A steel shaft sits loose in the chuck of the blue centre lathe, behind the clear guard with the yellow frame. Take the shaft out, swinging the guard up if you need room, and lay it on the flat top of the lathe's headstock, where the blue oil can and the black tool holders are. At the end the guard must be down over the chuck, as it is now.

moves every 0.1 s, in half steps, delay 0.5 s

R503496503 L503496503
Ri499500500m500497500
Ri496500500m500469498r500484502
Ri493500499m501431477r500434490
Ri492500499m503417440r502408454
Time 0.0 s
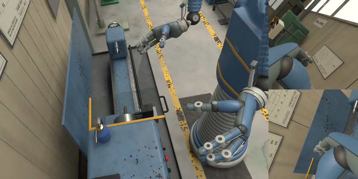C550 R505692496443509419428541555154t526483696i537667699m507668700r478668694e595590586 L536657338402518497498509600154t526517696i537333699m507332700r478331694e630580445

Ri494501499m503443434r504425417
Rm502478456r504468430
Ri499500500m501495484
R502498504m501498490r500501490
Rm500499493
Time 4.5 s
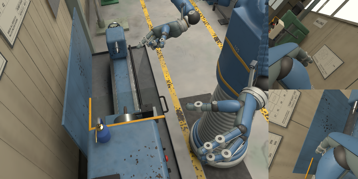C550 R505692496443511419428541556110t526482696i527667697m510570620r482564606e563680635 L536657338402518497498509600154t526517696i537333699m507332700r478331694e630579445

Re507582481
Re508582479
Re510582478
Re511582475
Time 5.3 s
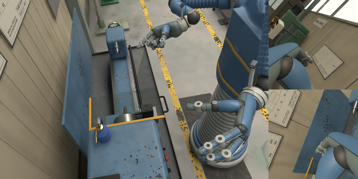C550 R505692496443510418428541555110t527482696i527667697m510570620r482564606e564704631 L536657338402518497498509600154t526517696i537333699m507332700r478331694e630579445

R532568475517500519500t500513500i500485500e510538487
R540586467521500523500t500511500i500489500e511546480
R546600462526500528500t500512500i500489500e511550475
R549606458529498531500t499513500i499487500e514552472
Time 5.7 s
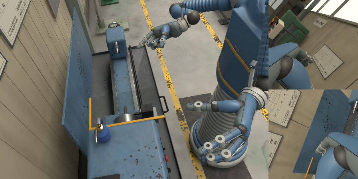C550 R505692496443510418428541555108t527484697i527666698m510570620r482564606e565717627 L536657338402518497498509600154t526517696i537333699m507332700r478331694e630579445

R549606458532498532500t499512500i499489500e512548473
R546600462534498531500t500511500i500489500e511544471
R544594465534498531500t500510500i500488499e507536473
R541584469534498531500t501510500i501488494e508534474
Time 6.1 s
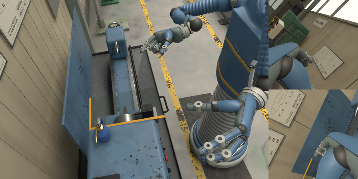C550 R509703492442512420424527559080t527502698i527646700m510570620r482564606e567725623 L536657338402518497498509600154t526517696i537333699m507332700r478331694e630580445

R537576470534498531500t500509496i502488486e514538478
R534568474534498533500t501509491i503489481e513532481
R531560477534498533500t502509485i503490486e508522483
R528554479534496533500t501505490i501497494e500510485
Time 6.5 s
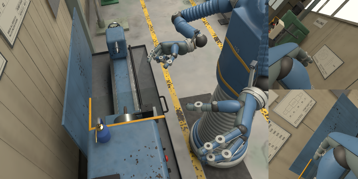C550 R517721485439516422421501561057t526517698i526630700m510570620r482564606e569733618 L536657338402518496498509600154t526517696i537333699m507332700r478331694e630580445

R525550482535498530500i500498499
R521546484535498530500t501504493i500498500
R521542484534498531500t501505492
R521542484534496531500t501504494
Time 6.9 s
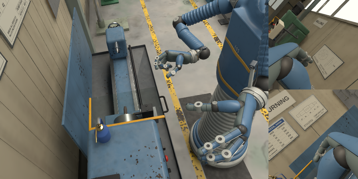C550 R521733480437518425423477559037t527529694i529613685m510570620r482564606e571738615 L536657338402518497498509600154t526517696i537333699m507332700r478331694e630579445

R523542483534496531500t500503498
R523542483534498533500t500503500e493498485
R523542483534498533500e494498483
R521544484534498533500t500503500e494498483
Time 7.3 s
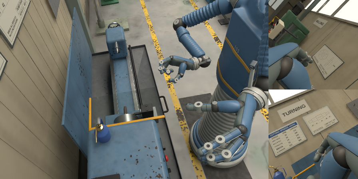C550 R526743477433521429431449550026t529537680i531608679m510569620r482564606e570740611 L536657338402518497498509600154t526517696i537333699m507332700r478331694e630580446

R521544484534498531500e493496484
R521544484535498530500t500501500
R521544484535498530500
R521542484534498531500
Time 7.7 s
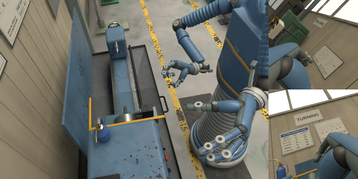C550 R528749474430521432440430539022t529540676i531608679m510569620r482564606e569739609 L536657338402518497498509600154t526517696i537333699m507332700r478331694e630580446

R520538487531498530500
R518534487529498526500
R516528491525498522500
R514524492520498515500
